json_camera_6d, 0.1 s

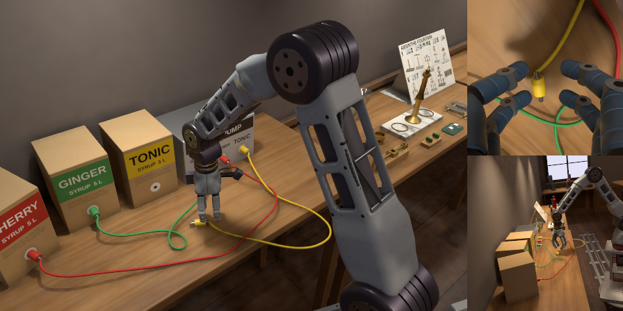R -64 149 1055, 3 81 59, 7 58 -81, 32, tips 18 -24 147, 18 24 147, -18 23 146, -18 -24 147. Base. Camera 1682, 0 -81 -58
{"arm": {"position": [-0.064, 0.149, 1.055], "rotation": [0.997, -0.059, 0.039, 0.067, 0.585, -0.809], "gripper": 0.032, "thumb": [0.018, -0.024, 0.147], "index": [0.018, 0.024, 0.147], "middle": [-0.018, 0.023, 0.146], "ring": [-0.018, -0.024, 0.147]}, "base": [0.000, 0.000, 0.000]}

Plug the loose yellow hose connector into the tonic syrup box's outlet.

{"arm": {"position": [-0.072, 0.146, 1.054], "rotation": [0.964, -0.161, 0.210, 0.264, 0.567, -0.780], "gripper": 0.032, "thumb": [0.018, -0.024, 0.147], "index": [0.018, 0.024, 0.147], "middle": [-0.018, 0.024, 0.146], "ring": [-0.018, -0.024, 0.147]}, "base": [0.000, 0.000, 0.000]}
